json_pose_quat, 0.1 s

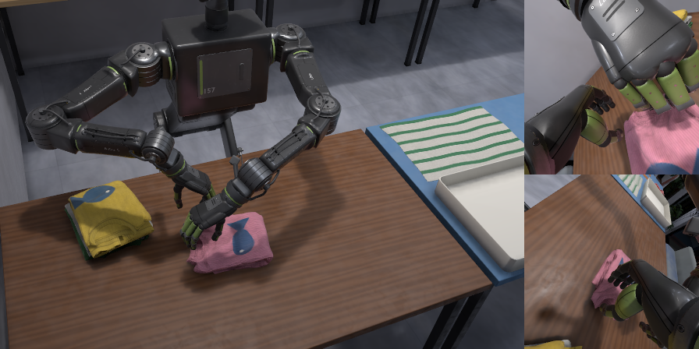R 389 -186 108, 4 -16 -99, 12 98 -15, 45, tips 15 17 125, 21 77 125, 4 77 125, -13 78 121, -27 79 110. L 510 -190 106, 10 -13 -99, 8 99 -12, 45, tips 15 -17 124, 21 -77 125, 4 -77 125, -13 -77 122, -27 -79 110. Base. Camera 1363 -425 1138, -67 30 -68, 36 93 6
{"right": {"position": [0.389, -0.186, 0.108], "rotation": [0.024, 0.056, 0.995, -0.079], "gripper": 0.045, "thumb": [0.015, 0.017, 0.125], "index": [0.021, 0.077, 0.125], "middle": [0.004, 0.077, 0.125], "ring": [-0.013, 0.078, 0.121], "little": [-0.027, 0.079, 0.110]}, "left": {"position": [0.510, -0.190, 0.106], "rotation": [0.051, 0.038, 0.996, -0.062], "gripper": 0.045, "thumb": [0.015, -0.017, 0.124], "index": [0.021, -0.077, 0.125], "middle": [0.004, -0.077, 0.125], "ring": [-0.013, -0.077, 0.122], "little": [-0.027, -0.079, 0.110]}, "base": [0.000, 0.000, 0.000]}

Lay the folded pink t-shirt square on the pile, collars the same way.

{"right": {"position": [0.389, -0.181, 0.111], "rotation": [0.024, 0.056, 0.995, -0.078], "ring": [-0.013, 0.077, 0.121]}, "left": {"position": [0.510, -0.182, 0.109], "rotation": [0.050, 0.038, 0.996, -0.061], "ring": [-0.012, -0.077, 0.122]}}
